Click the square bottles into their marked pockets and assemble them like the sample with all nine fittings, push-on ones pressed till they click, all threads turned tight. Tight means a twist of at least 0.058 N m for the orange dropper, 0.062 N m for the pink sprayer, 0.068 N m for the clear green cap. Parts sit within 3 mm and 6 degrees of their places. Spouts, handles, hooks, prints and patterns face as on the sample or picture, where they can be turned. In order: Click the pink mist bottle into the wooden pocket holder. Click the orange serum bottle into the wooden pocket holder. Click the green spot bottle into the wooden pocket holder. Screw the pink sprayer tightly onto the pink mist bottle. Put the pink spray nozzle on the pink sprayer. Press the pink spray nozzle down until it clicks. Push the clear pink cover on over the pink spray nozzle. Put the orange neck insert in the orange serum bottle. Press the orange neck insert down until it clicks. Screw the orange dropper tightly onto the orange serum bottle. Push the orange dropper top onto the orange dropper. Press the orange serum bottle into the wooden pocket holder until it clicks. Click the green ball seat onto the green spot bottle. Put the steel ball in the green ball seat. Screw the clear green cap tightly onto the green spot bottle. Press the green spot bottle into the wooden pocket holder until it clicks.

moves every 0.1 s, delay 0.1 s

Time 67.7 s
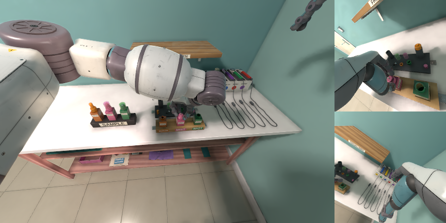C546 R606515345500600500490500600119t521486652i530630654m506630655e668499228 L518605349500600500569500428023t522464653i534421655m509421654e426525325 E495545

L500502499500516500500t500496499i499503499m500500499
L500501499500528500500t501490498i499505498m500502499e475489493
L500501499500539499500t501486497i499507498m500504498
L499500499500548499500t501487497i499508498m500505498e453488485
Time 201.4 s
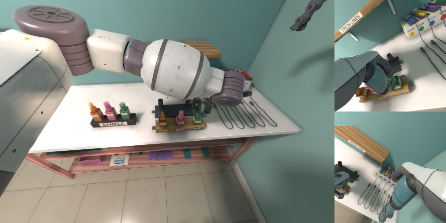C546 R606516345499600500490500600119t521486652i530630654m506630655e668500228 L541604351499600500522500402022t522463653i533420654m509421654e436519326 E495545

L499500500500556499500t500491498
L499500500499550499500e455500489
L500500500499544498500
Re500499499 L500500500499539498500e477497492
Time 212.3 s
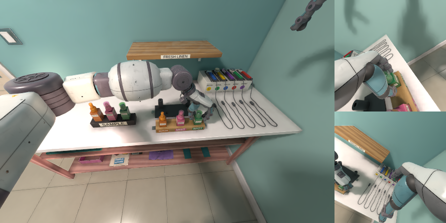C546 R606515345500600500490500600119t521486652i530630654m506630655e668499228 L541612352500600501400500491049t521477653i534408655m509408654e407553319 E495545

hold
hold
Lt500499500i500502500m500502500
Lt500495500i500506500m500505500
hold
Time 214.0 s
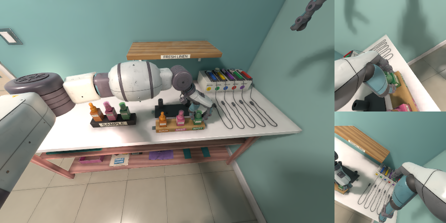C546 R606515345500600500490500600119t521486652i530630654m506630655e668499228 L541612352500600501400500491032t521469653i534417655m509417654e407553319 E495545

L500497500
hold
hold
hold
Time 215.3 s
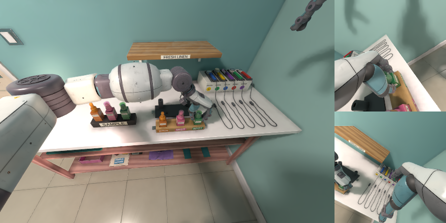C545 R606515345500600500490500600119t521486652i530630654m506630655e668499228 L542613352500600501400500491031t521469653i533418654m509417654e407554320 E495545

hold
hold
L499511501t502482496i499509498m500508497e500502500
L500506500t500499500i500500501m500501500e500499500
L500504500t500501500i500499500m500499500e500500500
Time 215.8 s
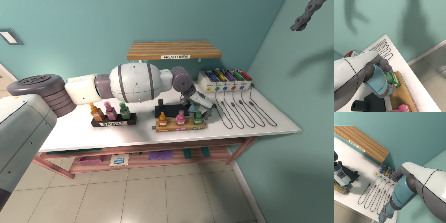C545 R606515345500600500490500600119t521486652i530630654m506630655e668499229 L542613352500600501400500491032t521470653i533418654m509417654e408554320 E495545

L500503500e498501499
Lt500500499i500499499m500499500
L500499500m500499500
L500494500t500504500i500495500m500495500
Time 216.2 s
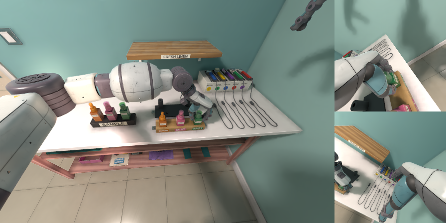C546 R606515345500600500490500600119t521486652i530630654m506630655e668499228 L542613352500600501400500491036t521472653i533416654m509416654e407553319 E495545

L500485500t500507500i500491500m500491500
L500474500t500506501
L499464500t500502500i500496500m500496500e500479502
L499454500e500474502
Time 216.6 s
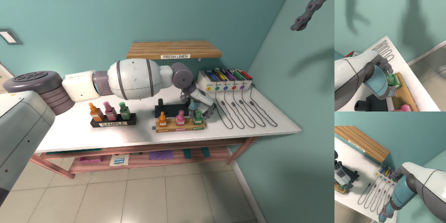C546 R606515345500600500490500600119t521486652i530630654m506630655e668499228 L542608352500600501400500491049t521478653i533408654m509408654e407551320 E495545

L499447500t501498500e501471502
L500450500e501474501
L500457500e502478501
L500469501e503484501
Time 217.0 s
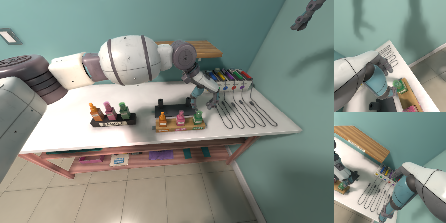C546 R606515345500600500490500600119t521486652i530630654m506630655e668499228 L541588352500600501400500491049t521477653i533407654m509407654e407540320 E495545

L500479501e500490500
L500487501e501493500
L500494500e501495500
hold
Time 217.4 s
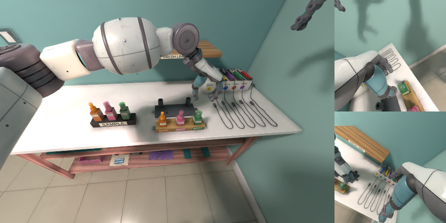C546 R606515345500600500490500600119t521486652i530630654m506630655e668499228 L541578352500600501400500491049t522477653i533407654m509407654e407535320 E495545

L500500500
hold
hold
hold
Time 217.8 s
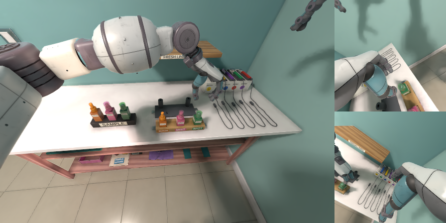C546 R606516345500600500490500600119t521486652i530630654m506630655e668499228 L541577352500600501400500491049t522477653i533407654m509407654e407534320 E495545

hold
hold
hold
hold
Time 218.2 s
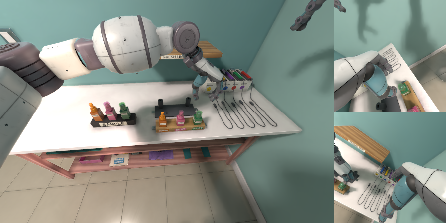C546 R606515345500600500490500600119t521486652i530630654m506630655e668499228 L541577352500600501400500491049t522477653i533407654m509407654e407534320 E495545

hold
hold
hold
hold
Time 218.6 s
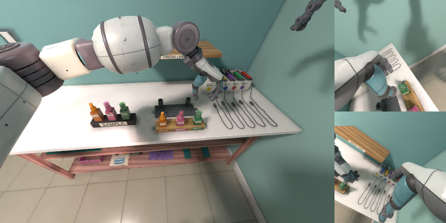C546 R606515345500600500490500600119t521486652i530630654m506630655e668499228 L541577352500600501400500491049t522477653i533407654m509407654e407534320 E495545

done
